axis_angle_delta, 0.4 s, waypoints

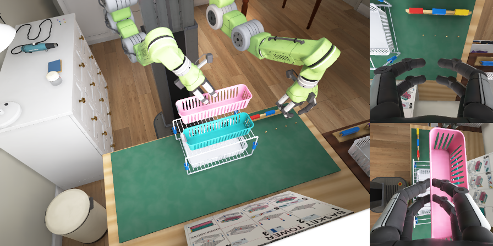R 444 14 301, 15 52 -84, 99 -2 17, 0, tips 19 -4 145, 18 6 146, -18 6 146, -18 -5 145. L 539 304 200, 1 0 -100, 0 100 0, 20, tips 19 18 130, 18 -18 130, -18 -18 131, -18 17 131. Base. Camera 939 -179 870, -58 11 -80, 28 96 -8

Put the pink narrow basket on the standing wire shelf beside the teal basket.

right position: -3.5 -0.1 -7.5; rotation: -0.03 0.66 0.75 0.9; thumb: 0.0 2.3 -1.5; index: 0.0 -3.4 -2.4; middle: 0.0 -3.4 -2.4; ring: 0.0 3.3 -2.3
left position: 0.0 0.0 0.0; rotation: 0.13 0.99 0.04 0.6; gripper: 2.0; thumb: 0.0 -0.1 0.0; index: 0.0 0.0 0.0; middle: 0.0 0.0 0.0; ring: 0.0 0.0 0.0
base: 0.0 -0.1 0.0
